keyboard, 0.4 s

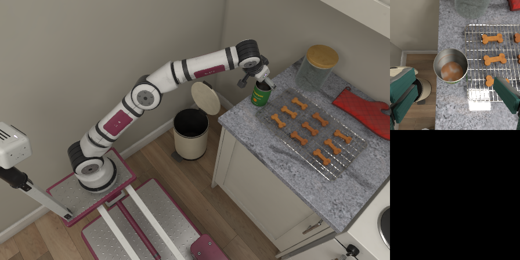R 277 791 732, 42 84 34, 64 -1 -77, 110. Camera 1872, 1 85 53, 100 -2 0

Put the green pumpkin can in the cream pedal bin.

> d25 f53 w29 x8
